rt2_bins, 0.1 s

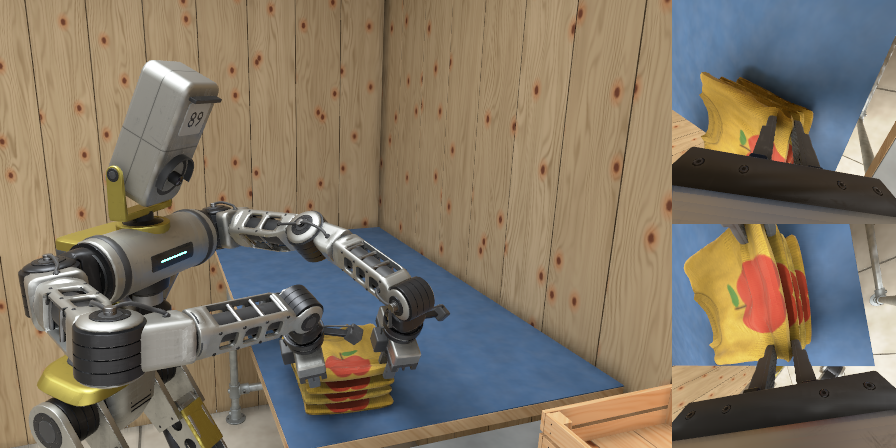R 414 13 87, -15 51 -85, 54 -67 -50, 22. L 526 106 86, -32 39 -86, 54 -67 -51, 22. Base. Camera 834 -800 611, -41 88 -25, 91 42 1

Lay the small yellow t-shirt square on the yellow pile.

0 128 128 129 128 128 128 171 128 128 128 126 129 128 172 128 128 128
